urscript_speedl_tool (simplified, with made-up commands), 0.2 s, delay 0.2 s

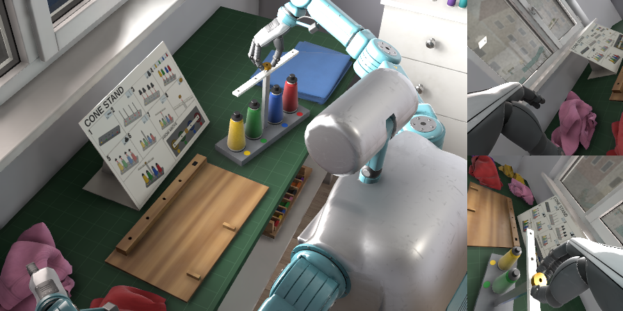R 98 1040 1480, 0 100 0, -97 0 -24, 20, tips 15 28 124, 24 63 125, 6 62 125. L -348 1037 690, -19 93 31, 53 36 -77, 96, tips 15 12 123, 21 -106 124, 4 -106 125. Base. Camera 2034, 0 69 73, 100 0 0

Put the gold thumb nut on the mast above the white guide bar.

right: speedl(in_tool([-0.003, -0.003, 0.000, 0.00, -0.02, 1.57]), a=5)
right: rq_move(243)
right: set_thumb([0.000, 0.000, 0.000])
right: set_index([-0.002, -0.005, -0.004])
right: set_middle([0.000, 0.000, 0.000])
left: speedl(in_tool([0.000, 0.000, 0.000, 0.00, 0.00, 0.00]), a=5)
left: rq_move(0)
left: set_thumb([0.000, 0.000, 0.000])
left: set_index([0.000, 0.000, 0.000])
left: set_middle([0.000, 0.000, 0.000])
set_base([0.000, 0.000, 0.00])
